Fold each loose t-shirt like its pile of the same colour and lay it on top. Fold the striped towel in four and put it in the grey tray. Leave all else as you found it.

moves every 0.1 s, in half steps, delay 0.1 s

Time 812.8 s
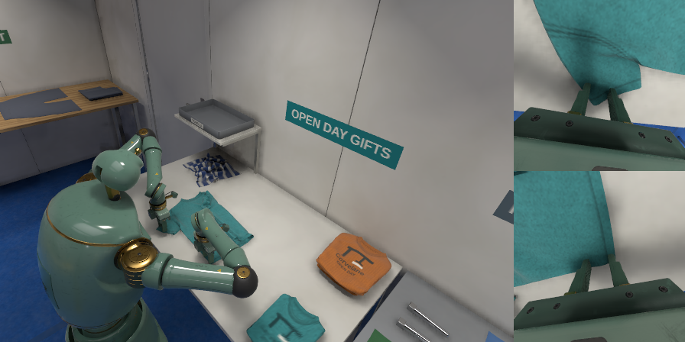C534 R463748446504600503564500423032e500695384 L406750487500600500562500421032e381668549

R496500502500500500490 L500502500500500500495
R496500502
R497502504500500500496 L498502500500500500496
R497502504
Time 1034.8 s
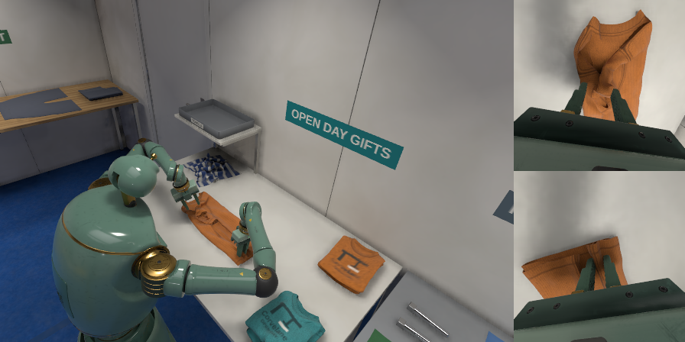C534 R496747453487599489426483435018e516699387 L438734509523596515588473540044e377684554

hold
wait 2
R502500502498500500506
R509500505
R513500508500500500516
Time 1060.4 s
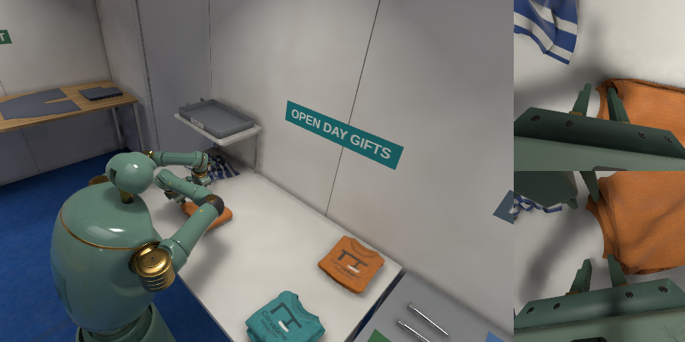C534 R419742530516588545562526426030e468691461 L441744549497598518563516424030e375703558

R487496512 L487496512509500505500
hold
hold
hold
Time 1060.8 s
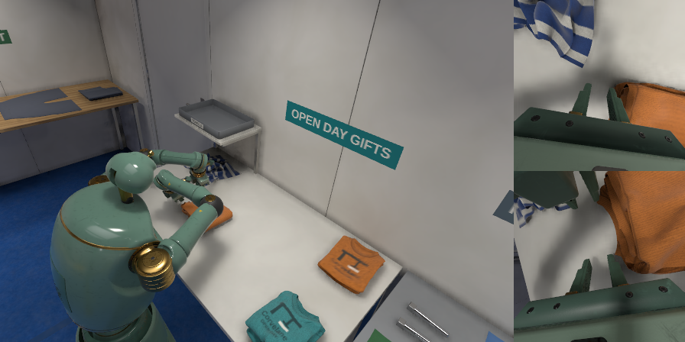C534 R416742534512585551560534428030e467690461 L438743552492596525562525426030e374701558

L500498500
R500498500500500500505 L500498500500500500505
R500484498500500498500 L500484500
R500466498498500496500 L502466500498500498500
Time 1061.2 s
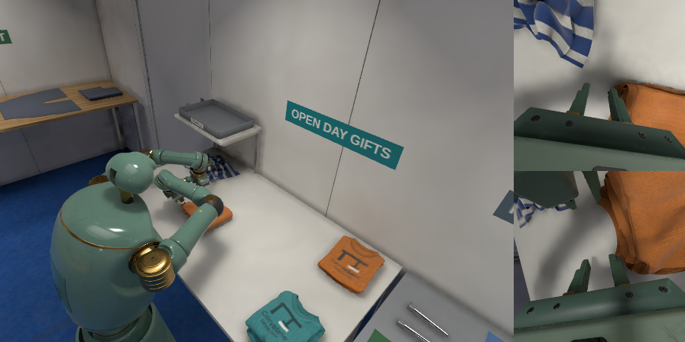C534 R416741534512585551561534428035e467691461 L438743552492596525562525426035e374701558

R500454496496500497500 L504454498496498499500
R503452492493500495506 L507452493494498499506
R519458473491500493500 L523458477494498499500e524458495
R537466453487500492505 L543464456494500499505
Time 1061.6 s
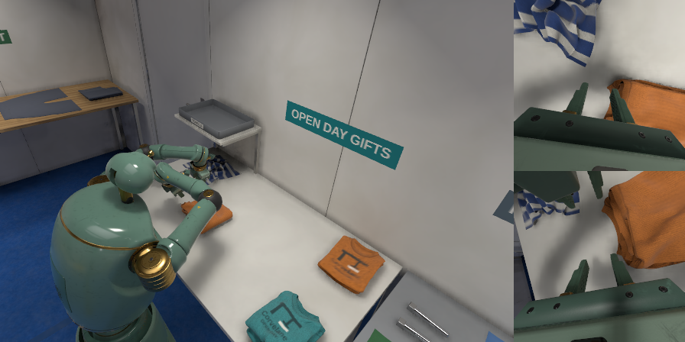C534 R417732533515587548562529427041e466684461 L440734552493597522563521426041e375694558

R551476437487500490500 L557474439494500499500
R558484430487500492500 L560484432496500497500
R558492430491500493500 L558492432496500497500
R556498433 L556498435
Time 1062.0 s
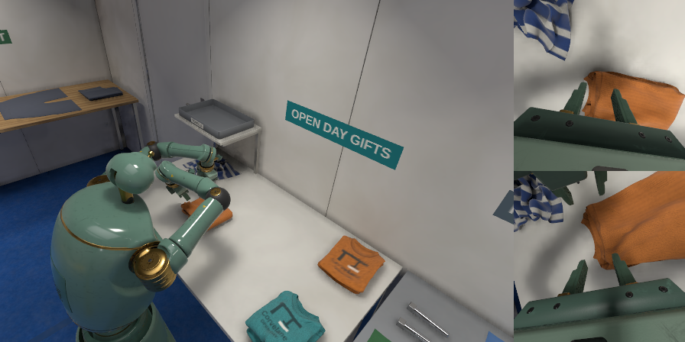C534 R428728519520589540563519425046e474676455 L452729539494598518564518425046e387688554

R554502435 L555500437
R554502435498500500500 L552500435
R552502435 L553500437
R553502437 L551500437e559502454
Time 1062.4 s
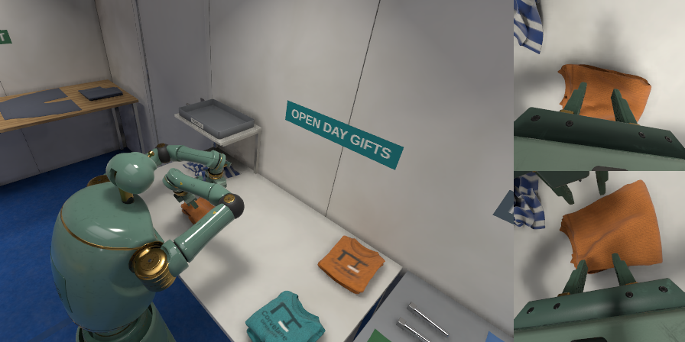C534 R440728506521590539564518425046e487675445 L463729526494598517564517425046e400686547

R551506439 L549504440500500500500
R551512439 L547510442
R547522444 L544520446
R542530448 L538530451
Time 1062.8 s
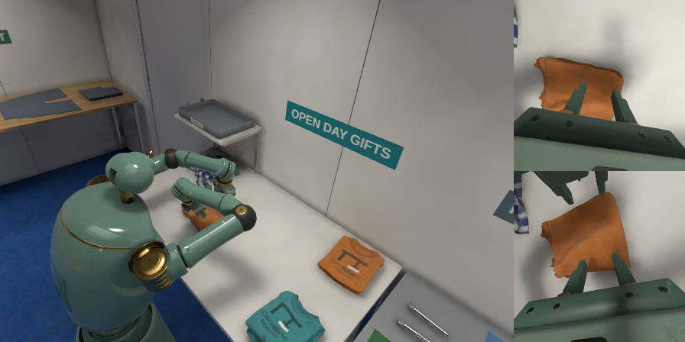C534 R450730493521590539564518425046e498676432 L474731513494598518564518425046e412686536

R531530460 L532530462
R525524471 L523524473
R514514482 L512512484
hold
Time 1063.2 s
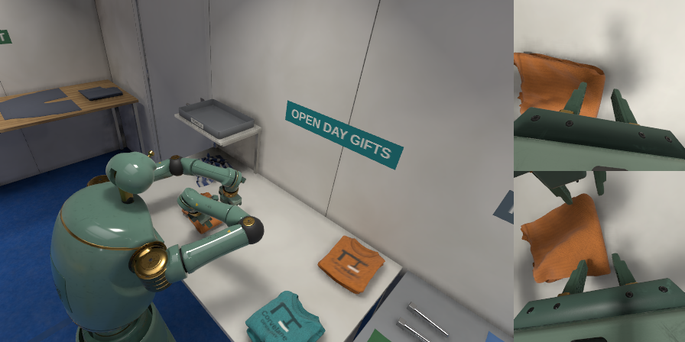C534 R457735485521590539564518425046e504680422 L480737506494598518564518425046e419690528

hold
hold
R496512500 L498512500
R494524501 L496524500
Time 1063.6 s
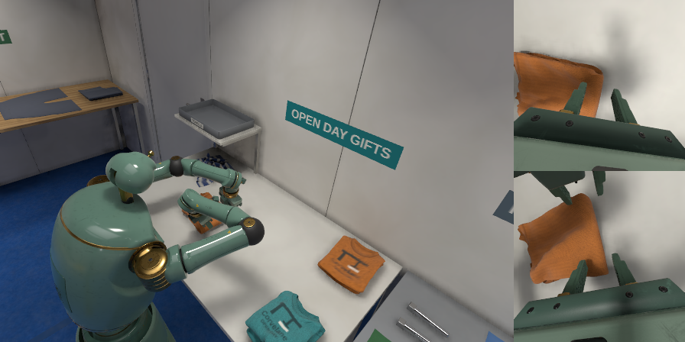C534 R457736485521590539564518425046e505680421 L481737505494598518564517425046e420690528

R494528503 L496528500
R494524503 L496524502
R496514500 L496514500
hold
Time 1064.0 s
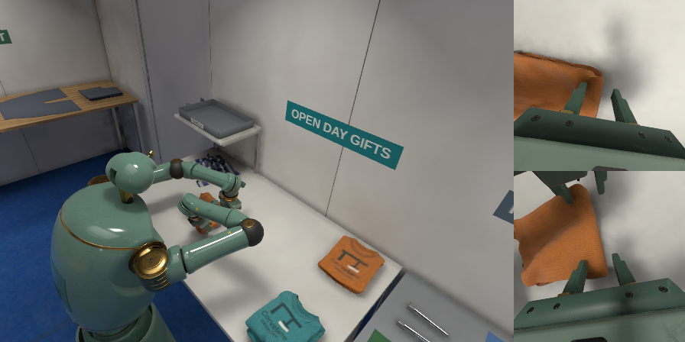C534 R456742486521590539564518425046e504683423 L480743506494598518564517425046e419694529

R500500498
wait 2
L500500500
R500504498 L500504500
R500508500 L500508498
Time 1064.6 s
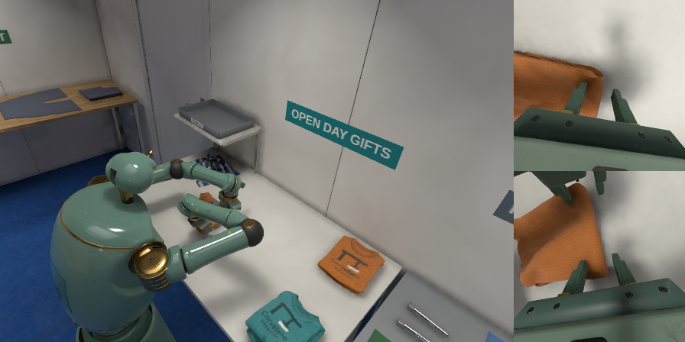C534 R456742485521590539564518425046e504684423 L480743506494598518564517425046e419695529

R500510500 L500510500
R500510500 L500510500
R498510498 L498510500
R498510498 L498510500
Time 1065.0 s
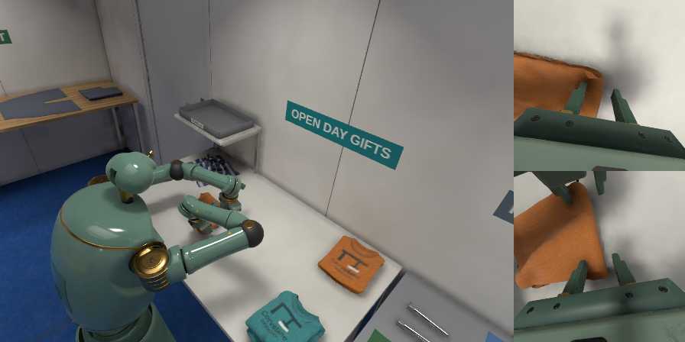C534 R456744486521590539564518425046e504685423 L480746506494598518564517425046e419697529

R500510498498500498500 L500510500498500500500
R500512500 L500510500
R500512500 L500510498
R500510500 L500510498
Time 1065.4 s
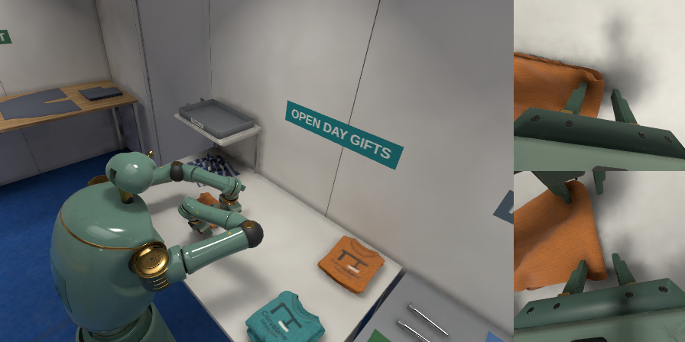C534 R456747485521590538564516425046e504686424 L480748506494598517564517425046e419698529

L500508498
hold
R500500500 L500498500
hold
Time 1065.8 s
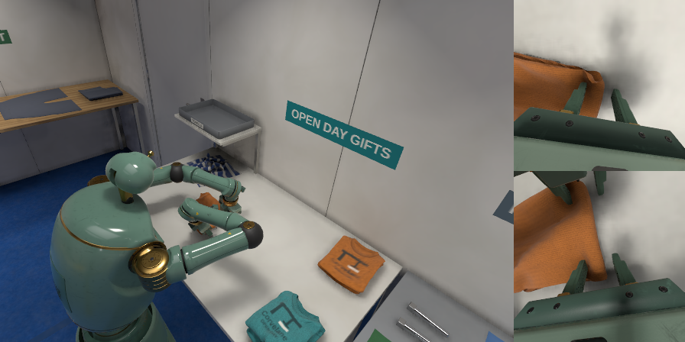C534 R456748485521590538564517425046e504687424 L480749506494598517564517425046e419699528

hold
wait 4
L498502500
R500502498 L498504500
R500504498
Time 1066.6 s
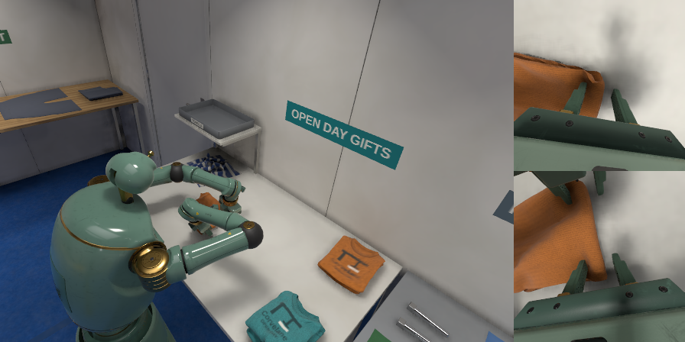C534 R457748485521590538564517425046e504687424 L480749506494598517564517425046e419699529

hold
L500504500
R500504500
hold
R498504500500502500494 L500502500500500500493
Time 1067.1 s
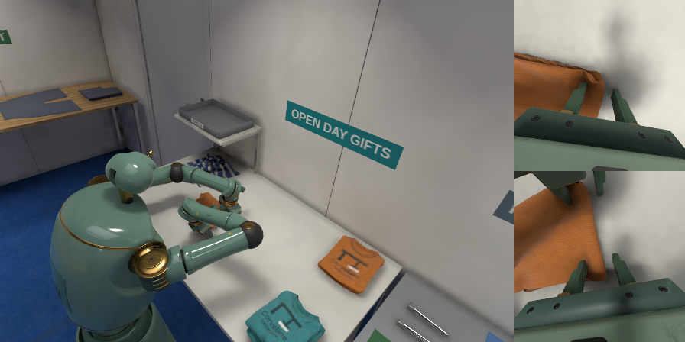C534 R457748485521590538564517425046e504687424 L480750506494598517564517425046e419700529

R496504502 L498504502
R496504502500500500487 L496504502500500500493
R497504504 L497504504
R497504504500500502493 L497504504500500500493
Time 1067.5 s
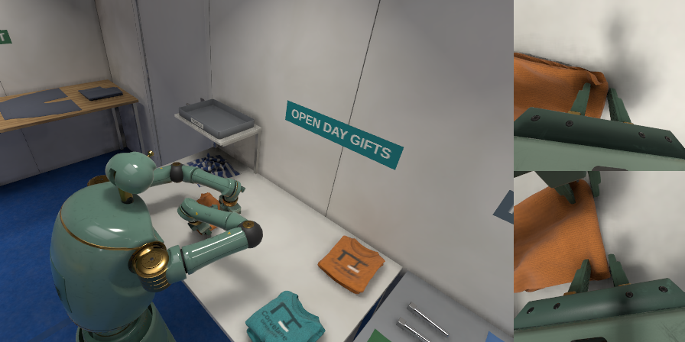C534 R456748486522590538563517424033e504687425 L480750506494598518564517425033e419700529

R495502505 L495504505
R497504504498500500493 L495506505498500500493
R495504507 L495504505
R497506504500500500492 L497506504498500500493
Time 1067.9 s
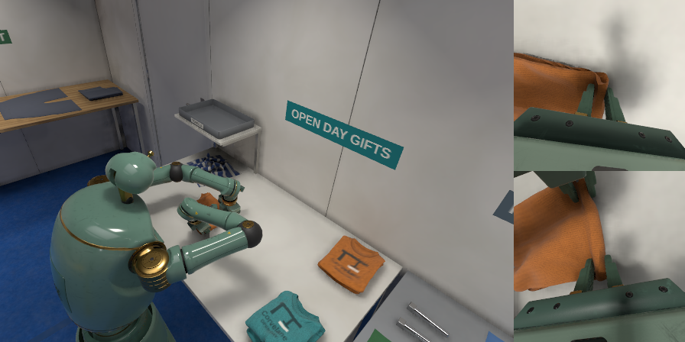C534 R455748487521590538563517425020e503688426 L479750507494598518564517425020e418699530

R497504504500500500500 L497506504500500500500
R497506504498500500494 L495506505500500500492
R495506505 L495506507
R495506505498500500495 L495504509
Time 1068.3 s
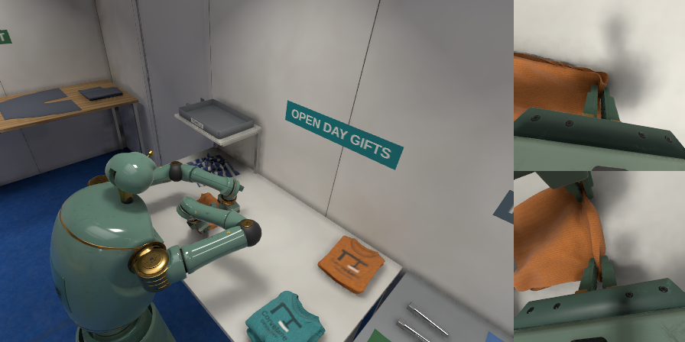C534 R454747488521590538563517425010e503687427 L478749508494598517564517425008e417699531

R497504504500500500495 L495504507
R497506504 L497506506
R499506504
R500504502
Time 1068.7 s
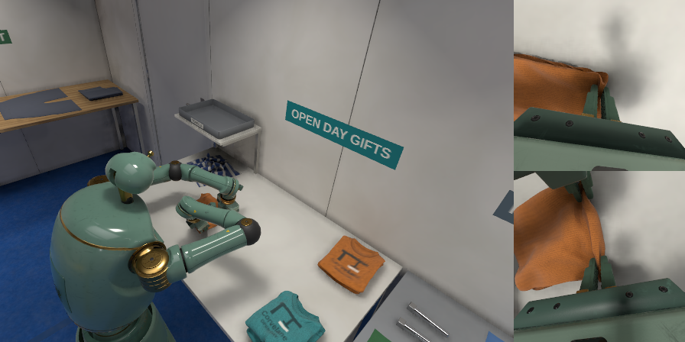C534 R454747488521590539563517425008e502687428 L477750509494598517564517425008e416700532

R500504502498500500500 L498506502
hold
hold
R498494502 L497494504
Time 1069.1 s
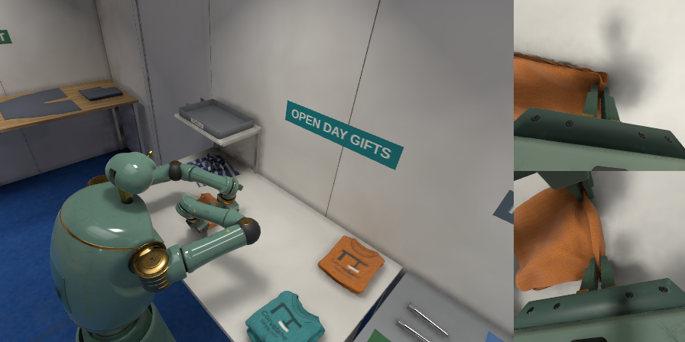C534 R453747489521590538563517425007e502687428 L477750509494598517564517425008e416700532

R497482504 L495480505
R493468507 L493466507
R491454507 L493452507
R491446507500498500500 L491444509
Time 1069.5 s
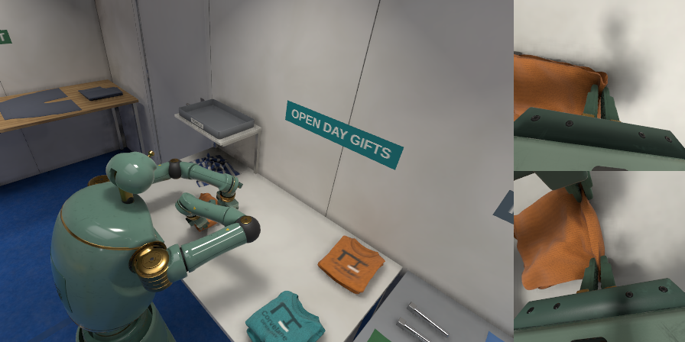C534 R453744490521590538563517424007e501685429 L476746510494598517564517425007e415697533

R493442509498498498500 L491442509500500498500
R493442509496498497500 L491442509496498497500
R493442509493496495500 L491440511493496495500
R495442511491494495500 L491440511493496495500
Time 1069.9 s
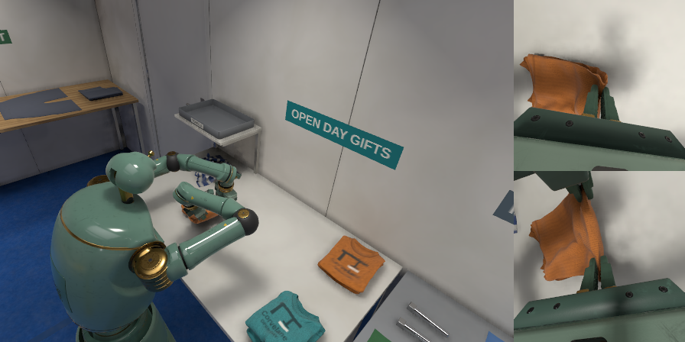C534 R451732491522590537565515425007e499677430 L475734512495599516565515425007e413688535

R495440511491494495500 L491440511491496495500
R497442508493496495500 L494442513491496495500
R499442506493496495500 L494442513493494495500
R500444504491492493500 L495442511491492495500
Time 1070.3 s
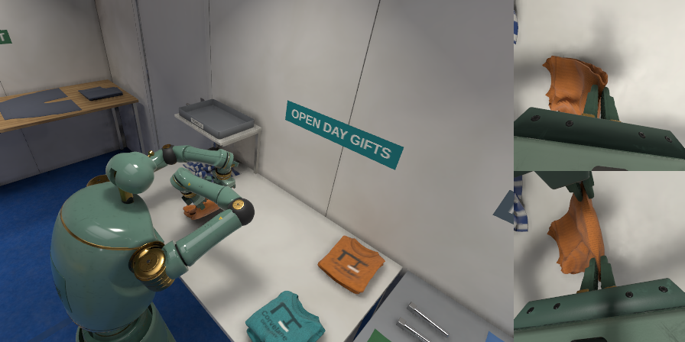C534 R451719494524592532568508427007e495667432 L473721515499600510567508427007e409680538

R504444501489490491500 L497442510489490493500
R510442501489486489500 L499440510489486489500
R514440498487482490500 L499438510488482487500
R520438496486478488500 L501438510486480488500
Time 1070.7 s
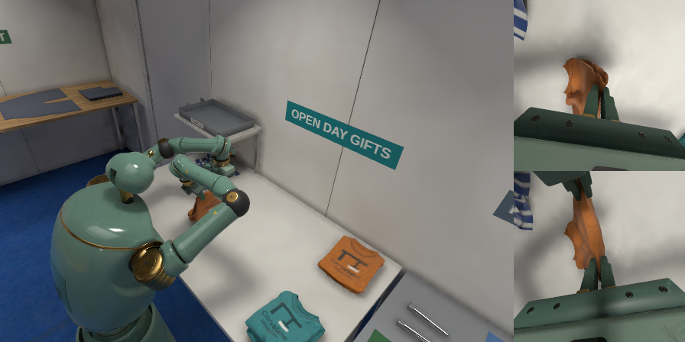C534 R452707495528592527573498432007e491658431 L473709517504600503573499432007e406674539

R524440495486478486500 L503440512484480488500
R526446495486480486500 L505446509486480486500
R526452495486480488500 L505452509486480486500
R528462497488480487500 L505460509486478488500
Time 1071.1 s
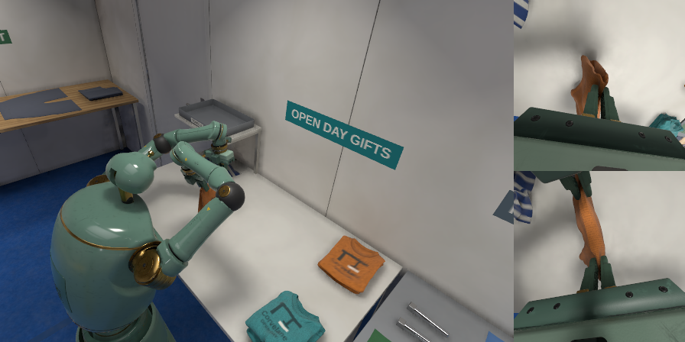C534 R457695494533592522582484445007e486648427 L474696520514599494582485445007e402669541

R528472499488480485500 L507470509488478487500
R530478500490478483500 L507476509492478485500
R528480501494476485500 L507480509494478483500
R532482500494478485500 L509482507492478483500
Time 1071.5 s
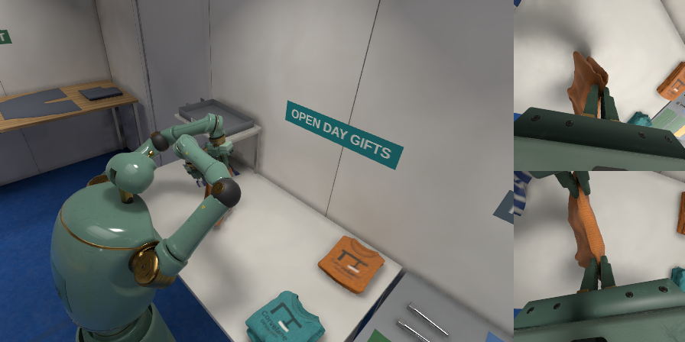C534 R463688494539590520587471460007e484643423 L476689522525596489587472460007e399667543

R534484502494478485500 L509484509492478485500
R535484504494478483500 L509484511494478485500
R534484502494476483500 L509484509494476485500
R534486502494476485500 L509484507494476485500
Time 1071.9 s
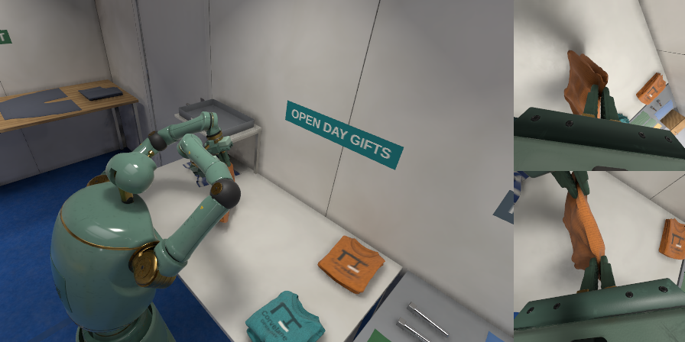C534 R471685494545586523589460477007e484640420 L478686524538592489589460477007e395669546

R537488504494478485500 L509486509494478485500
R539490505494478485500 L509488509494478485500
R537490508494478485500 L507490509494478485500
R537492506494478485500 L509492509492478485500
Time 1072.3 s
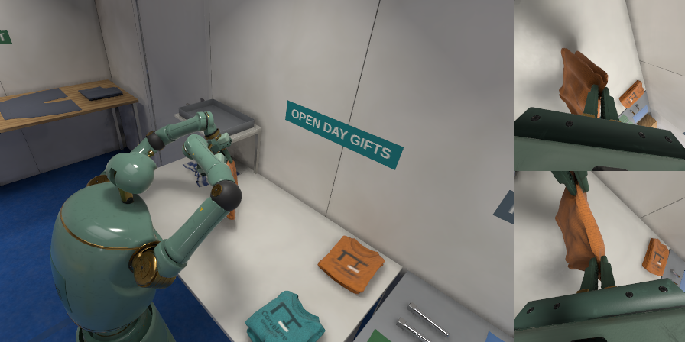C534 R479682495550582527586449494007e485640416 L480683526550586493586450494007e392670548

R537494508496478484500 L509494507494478485500e493516509
R535494510498478484500 L509494509498476482500
R535494510502478482500 L509494509502478482500
R535494510504476481500 L511494507504478483500
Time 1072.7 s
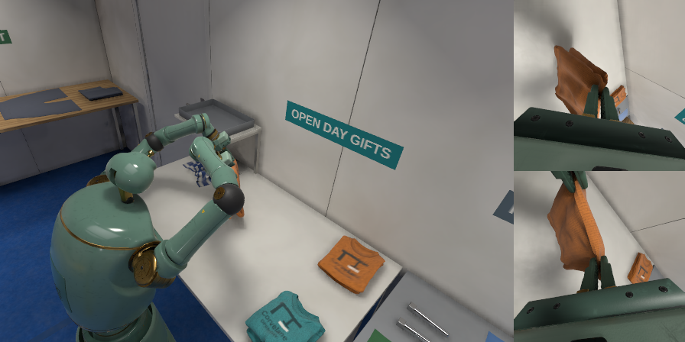C534 R487681497554577533580440509007e487640413 L483682528560580499579440510007e390673550

R536494512504478483500 L511494507504478483500
R538496511504478483500 L511494505504478483500
R536496514504478483500 L511494507504476483500
R538496513504478483500 L513492504504476483500
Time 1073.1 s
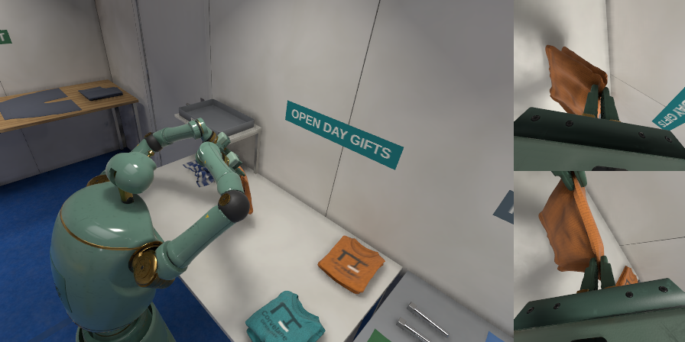C534 R495680500557569544569430521007e491643408 L485681530569572512569431520007e389673551

R538494515506478483500 L512494503504478483500
R536494516506478483500 L510494503504478483500
R536496516504478483500 L512494503504478483500
R536496514504478483500 L512494503504478483500
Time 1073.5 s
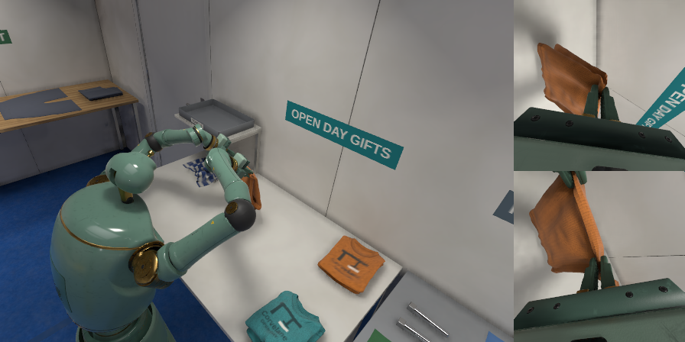C534 R503680504556561556556422528007e496648404 L488680531573563526556422529007e390673550

R534496514504480485500 L510496501504480485500
R526496511503486488500 L506496501503484488500
R517496508503490490500 L504496500503490492500
R508496503 L502496500501494496500
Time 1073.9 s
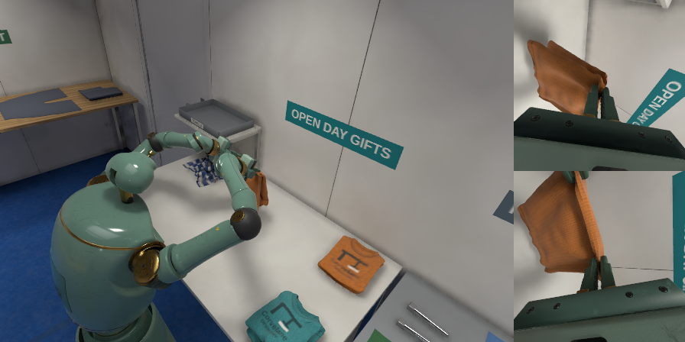C534 R510679507553554565543416534007e500652401 L491679531575554538543416534007e392672549

L500498498
hold
hold
hold
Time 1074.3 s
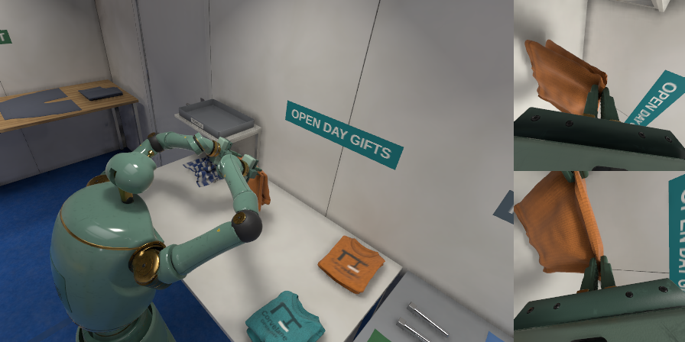C534 R511679508553552567540415534007e501653400 L491679531575552540541415534007e393672548

hold
hold
hold
hold
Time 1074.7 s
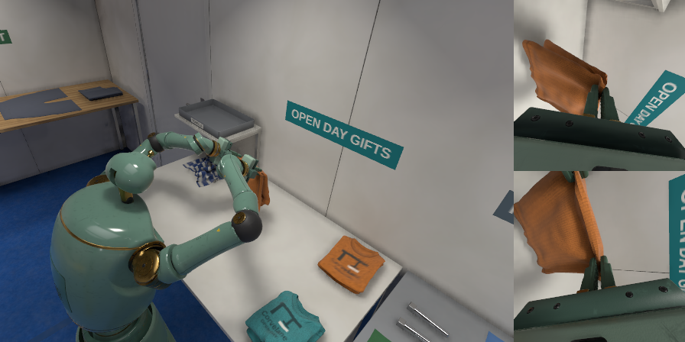C534 R511679508553552567540415534007e501653400 L491679531575552540541415534007e393672548

hold
hold
hold
hold
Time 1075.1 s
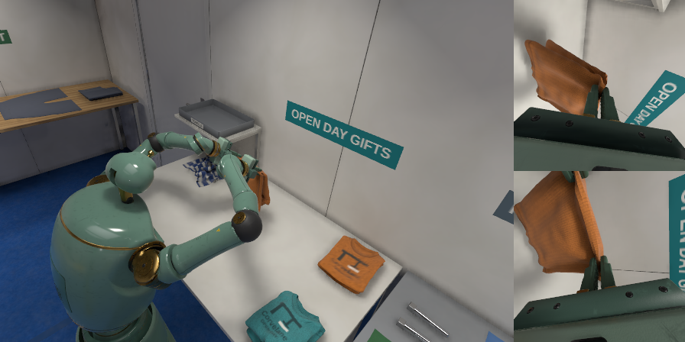C534 R511679508553552567540415534007e501653400 L491679531575553540541415534007e393672548

hold
hold
hold
hold
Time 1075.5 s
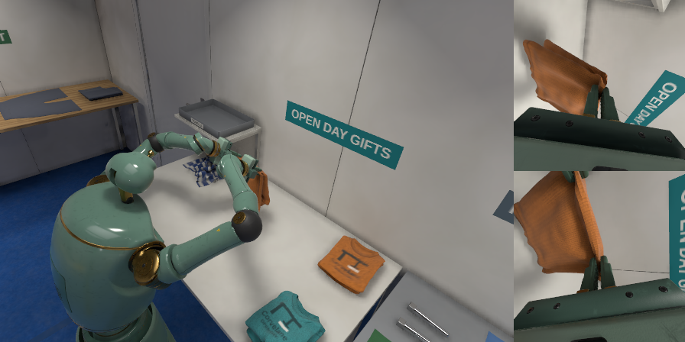C534 R511679508553552567540415534007e501653400 L491679531575553540541415534007e393672548

hold
hold
hold
B500498500
B500492500
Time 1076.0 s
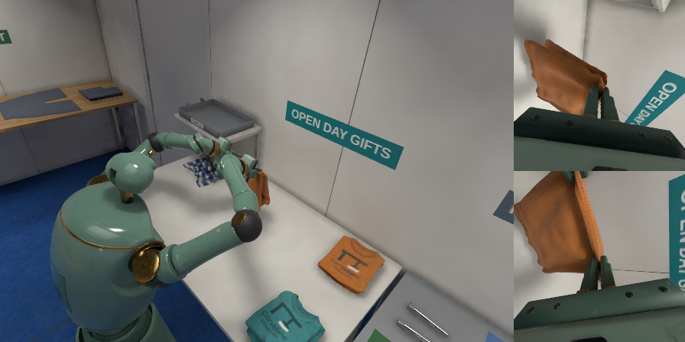C534 R511679508553552567540415534007e501653400 L491679531575553540541415534007e393672548

R500498498500498500500 B501484500
B502476500
R503500496500500500500 B502468499
B502461499
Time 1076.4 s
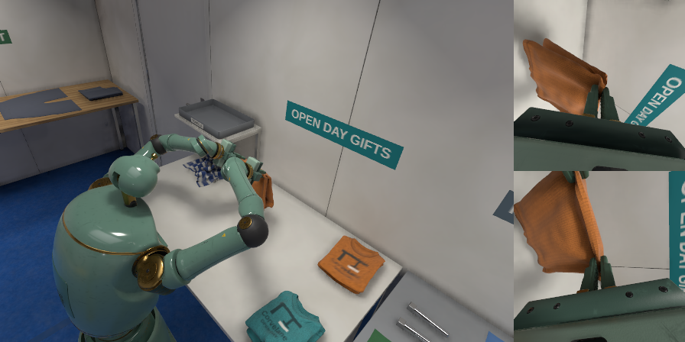C534 R517679502553552567540415534007e505653396 L497679526575552540541415534007e398672543

R500498496 B502454500
B503448500
B503443499
B503438499
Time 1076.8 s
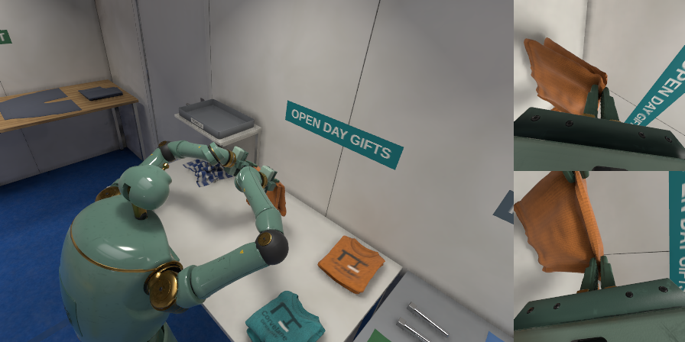C534 R531679487553552567540415534007e518653382 L511679510575552540541415534007e411672529

B503434499
B504432499
B504430499
B504429499
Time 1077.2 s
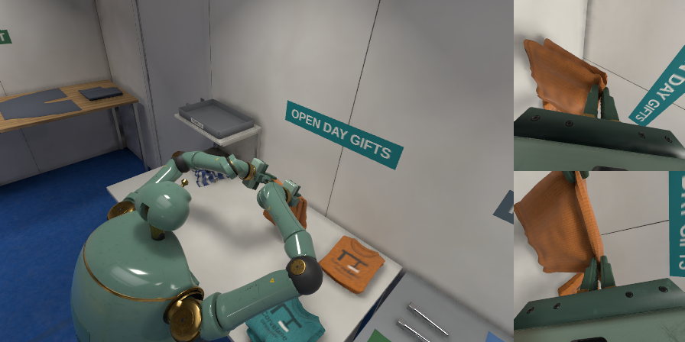C534 R551679465553552567541415534007e537653361 L531679489575552540541415534007e430672509

B504429499
B504430499
B503432500
B503435500
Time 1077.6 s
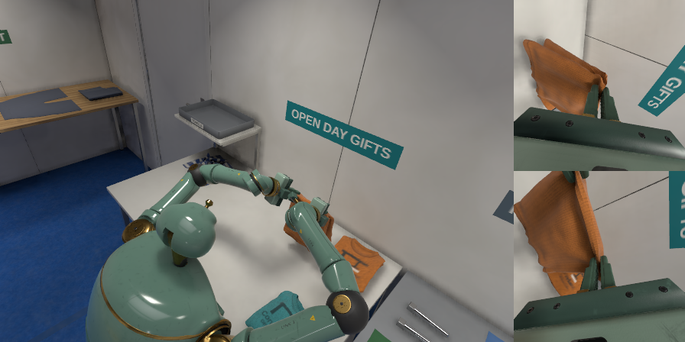C534 R572679443553552567541415534007e558653338 L552679467575553540541415534007e451672487

B503439499
B503444499
B503450499
B503456499
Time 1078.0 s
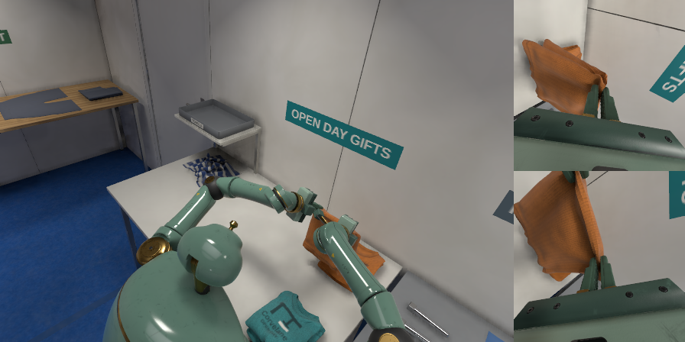C534 R589679424553552567541415534007e576653319 L569679448575553540541415534007e469672467

B502463500
B501471500
B501478500
B501486500
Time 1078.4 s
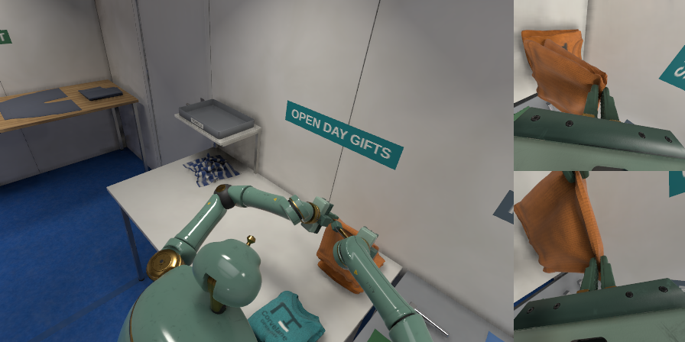C534 R599679413553552567541415534007e587653306 L579679437575553540541415534007e481672455

hold
hold
hold
hold
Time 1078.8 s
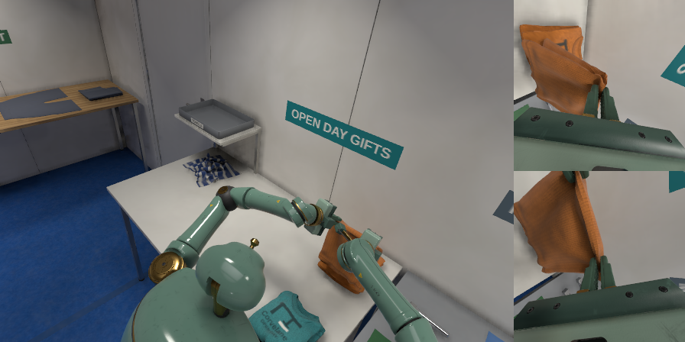C534 R600679411553552567541415534007e589653304 L581679435575552540541415534007e483672453

hold
hold
hold
hold
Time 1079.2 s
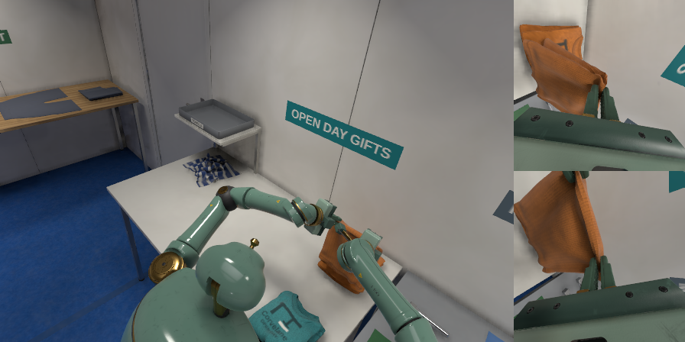C534 R601679411553552567541415534007e589653304 L581679435575553540541415534007e483672453

hold
hold
hold
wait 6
R505498505502500498500 L505498505502500498500
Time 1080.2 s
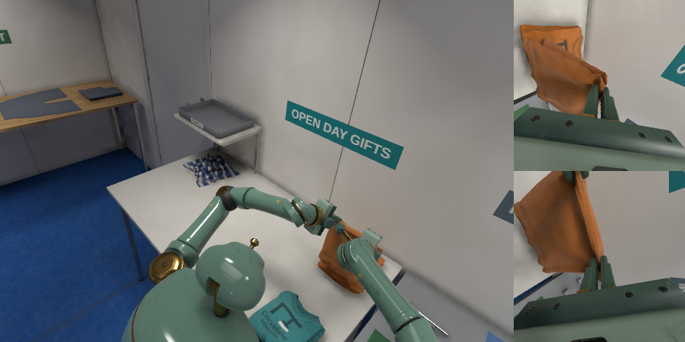C534 R601679411553552567541415534007e589653304 L581679435575553540541415534007e483672453

R512498515 L512498513504498498500
R521498522503498496500 L517498522503498496500
R527496527505498493500 L522496528505498493500
R530494533507498491500 L526494531507496491500
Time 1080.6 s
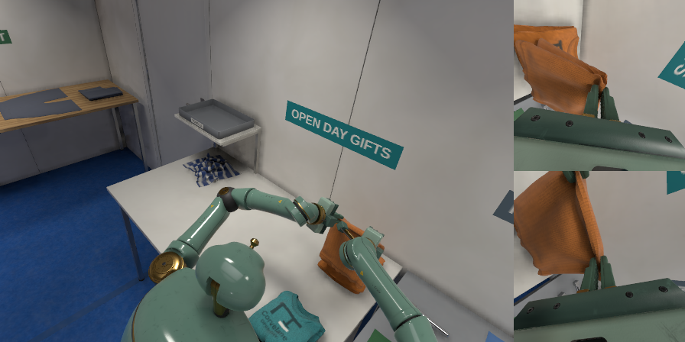C534 R604679415554550568539414532007e589655306 L584679439576550541539414533007e484673453

R530494535507496491500 L528494533507496491500
R532496534507496491500 L528496533507496491500
R532496534507498491500 L528494533507496491500
R533496536507498491500 L528494535507496491500
